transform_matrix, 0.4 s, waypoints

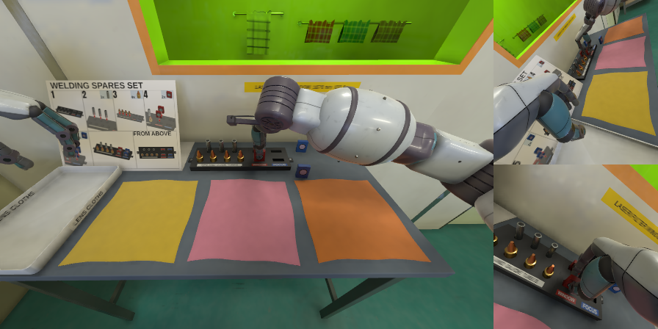R 752 -42 63, 9 0 -100, 100 0 9, 9, tips 21 41 153, 30 70 154, 5 71 154. L 567 447 182, 0 0 -100, -66 75 0, 50, tips 21 -23 153, 30 -93 155, 5 -93 154. Base. Head 0 40. Camera 274 0 401, 76 0 -64, 0 -100 0
right matrix: 0.002 0.996 0.086 0.752 1.000 -0.003 0.001 -0.042 0.001 0.086 -0.996 0.063; gripper: 0.009; thumb: 0.021 0.041 0.153; index: 0.030 0.070 0.154; middle: 0.005 0.071 0.154
left matrix: -0.751 -0.661 -0.004 0.567 -0.661 0.751 0.000 0.447 0.002 0.003 -1.000 0.182; gripper: 0.050; thumb: 0.021 -0.023 0.153; index: 0.030 -0.093 0.155; middle: 0.005 -0.093 0.154
base: 0.000 0.000 0.000
head: 0.002 0.700

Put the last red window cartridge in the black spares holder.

right matrix: 0.002 0.996 0.086 0.752 1.000 -0.002 0.001 -0.042 0.002 0.086 -0.996 0.054; gripper: 0.000; thumb: 0.021 0.052 0.150; index: 0.029 0.063 0.152; middle: 0.006 0.067 0.152
left matrix: -0.751 -0.661 -0.003 0.567 -0.661 0.751 0.000 0.447 0.002 0.003 -1.000 0.182
